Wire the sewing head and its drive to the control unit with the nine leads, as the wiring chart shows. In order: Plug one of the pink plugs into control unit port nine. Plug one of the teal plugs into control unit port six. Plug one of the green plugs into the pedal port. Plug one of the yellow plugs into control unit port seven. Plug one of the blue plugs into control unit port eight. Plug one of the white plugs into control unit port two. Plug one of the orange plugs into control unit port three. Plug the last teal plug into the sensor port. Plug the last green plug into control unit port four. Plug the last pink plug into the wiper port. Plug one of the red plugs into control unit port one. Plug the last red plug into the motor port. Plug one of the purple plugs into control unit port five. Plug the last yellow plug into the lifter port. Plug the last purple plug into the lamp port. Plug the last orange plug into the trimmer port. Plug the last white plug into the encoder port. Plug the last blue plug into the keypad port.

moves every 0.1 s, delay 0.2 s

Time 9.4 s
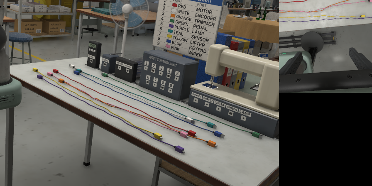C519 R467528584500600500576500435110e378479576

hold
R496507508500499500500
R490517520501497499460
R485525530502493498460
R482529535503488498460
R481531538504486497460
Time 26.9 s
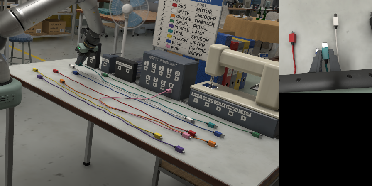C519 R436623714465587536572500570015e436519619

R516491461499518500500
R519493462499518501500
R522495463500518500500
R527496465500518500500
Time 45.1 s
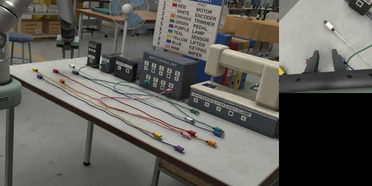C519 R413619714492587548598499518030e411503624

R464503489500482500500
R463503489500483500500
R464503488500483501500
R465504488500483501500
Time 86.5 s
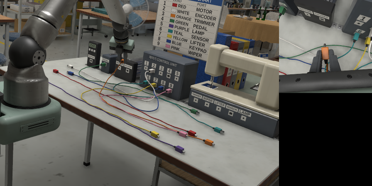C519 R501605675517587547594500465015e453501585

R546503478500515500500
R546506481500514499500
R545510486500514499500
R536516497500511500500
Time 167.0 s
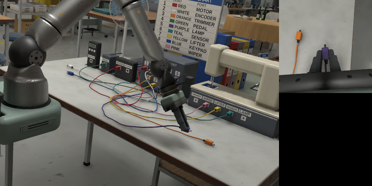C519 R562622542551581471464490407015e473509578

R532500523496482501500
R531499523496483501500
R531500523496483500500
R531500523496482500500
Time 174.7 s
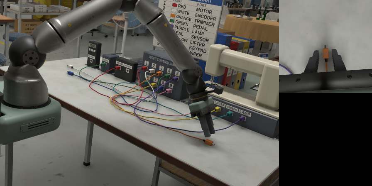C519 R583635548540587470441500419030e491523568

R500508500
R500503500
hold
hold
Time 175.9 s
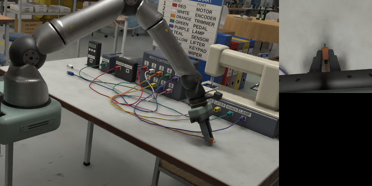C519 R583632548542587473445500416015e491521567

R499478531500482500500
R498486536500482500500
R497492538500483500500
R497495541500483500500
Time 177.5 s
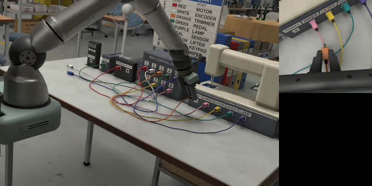C519 R573617617543587526552500415015e488514557

R500514528501482500500
R505528519501483500500
R510531515501487500500
R511525514500491500500
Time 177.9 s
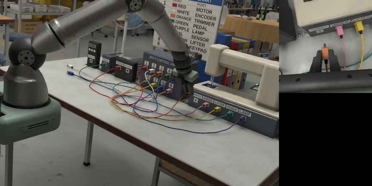C519 R573623628535587535571500429015e497524554

R507514509
hold
R500500500
hold
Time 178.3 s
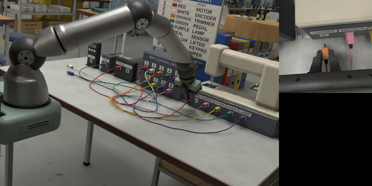C519 R576630632532587538576500435015e501533555

hold
hold
R505500504
R509500509
R509501510
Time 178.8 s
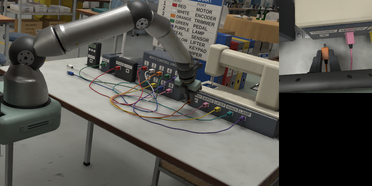C519 R576630632532587538576500435015e502534556

R507500508
R506500506
R505499506
R506499507
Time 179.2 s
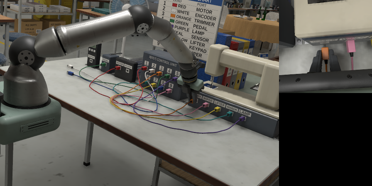C519 R580631636532587537576500435015e503539559

R507499508
R507499507
hold
R504499505
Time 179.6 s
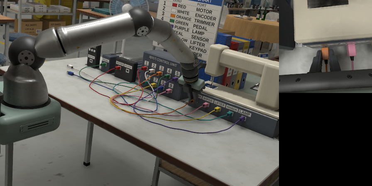C519 R581631638531588537576500435015e503541560

hold
hold
R502499502501500499500
R499499499500500500500
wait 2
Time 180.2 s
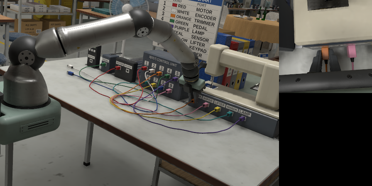C519 R581631638531588537576500435015e503540560

R500499500
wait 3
R500500500500500500515
hold
hold
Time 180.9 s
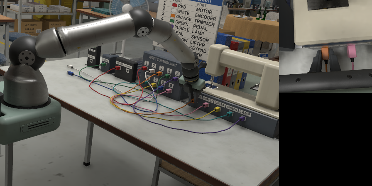C519 R581630638531588536576500435017e503540560

hold
R499499499
R494488496500499500500
R488475492500498500484
R481466496501494500500
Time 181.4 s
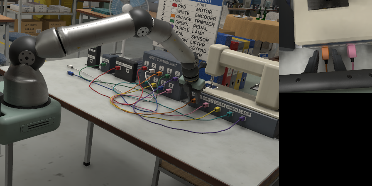C519 R580630637531588536576500435030e503538559

R474463505501489500500
R469466514500486500500
R466470521500486500500
R464477526500486500500
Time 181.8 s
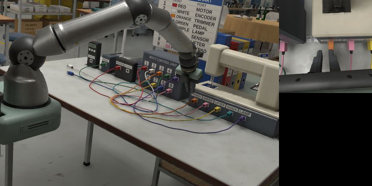C519 R569613638526587542585500447014e498526552

R461483528500486500500
R459490529500486501500
R459494530500486501500e497497505
R459497530500486500500e498499506
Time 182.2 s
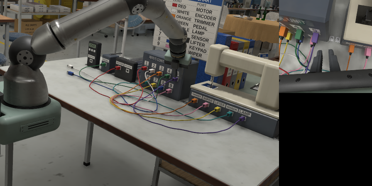C519 R551605649516587546594500467014e494520553

R458500530500486500500
R459500529500486500500
R458500529500486500500
R458500529501487500500
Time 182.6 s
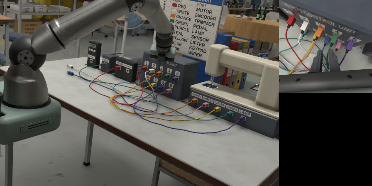C519 R534604660508587548599500485014e493519557

R459500529501487501500
R473500519500491501500
R491500507
hold
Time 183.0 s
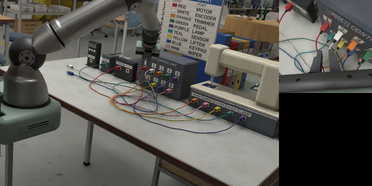C519 R516604672497587549600500505014e491520563

hold
hold
B500506500
B501518500
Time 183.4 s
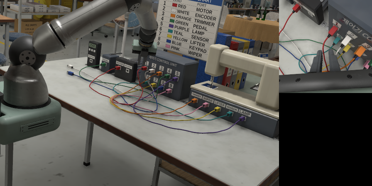C519 R515604672497587549600500506014e491520563

B501533500
B499546501
B499554501
B501557500
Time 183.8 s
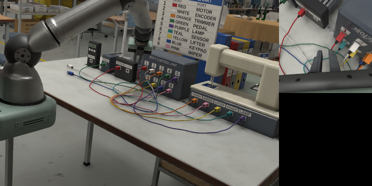C519 R505604681497587549600501506014e481520572

B501555500
B500550500
B500540501
B500528501
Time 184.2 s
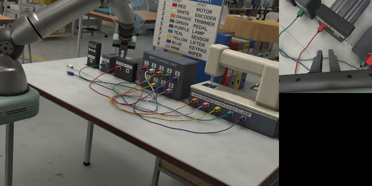C519 R484604698497587549600500506014e463520588

B500513500
hold
hold
hold
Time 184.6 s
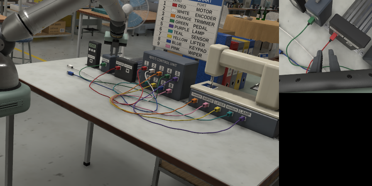C519 R481604702497587549600500506014e457520593

hold
hold
R482505512500494500500
R465510525500487500500
R458513530500485500500
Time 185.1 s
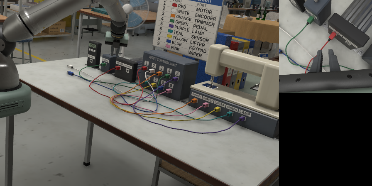C519 R480604702496587549600500507014e457521594

R459512528500486500500
R459512528500486500500
R459512529501485500500
R459512529501485500500
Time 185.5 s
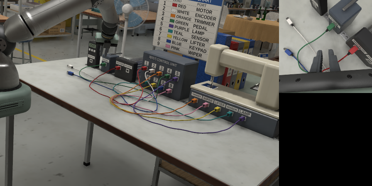C519 R458610716484587546595500532014e456527605

R460511528500486500500e496521527
R459511528500486500500
R460512528501485500500
R460513528501485500500
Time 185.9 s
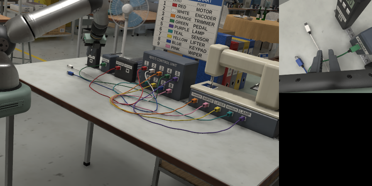C519 R440616727474587542585500552014e453536617

R462515526500486500500
R469519521500488500500
R478521514501490500500
R489514506501494500500
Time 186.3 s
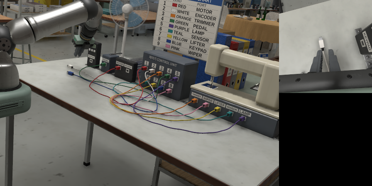C519 R423623738465587536572500569014e447547630

R497504502500498500500
hold
hold
R500501499500500500514
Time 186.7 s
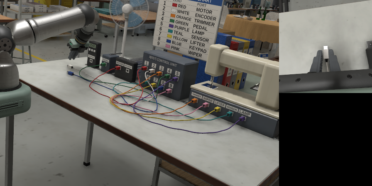C519 R420626739463587534568500573014e446551632

hold
R500500500
hold
R500502500
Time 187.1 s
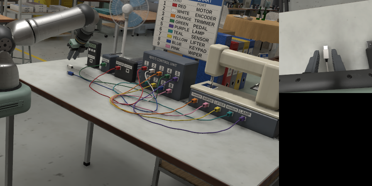C519 R420626739463587534568500573028e446551632

R500514500
R500526500
R499527501
R499521500500501500494
R500512500
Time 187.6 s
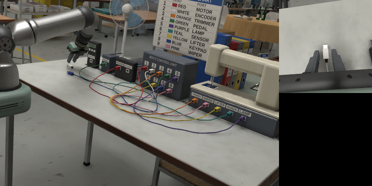C519 R420634739463587534568500573028e446555634

R501505500
hold
hold
R500500500500500500478
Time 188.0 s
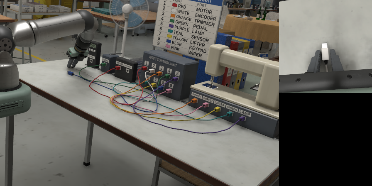C519 R420638739464587534569500573022e446557634

hold
hold
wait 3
R500486499500503500500
R502472499500507500500e502478491
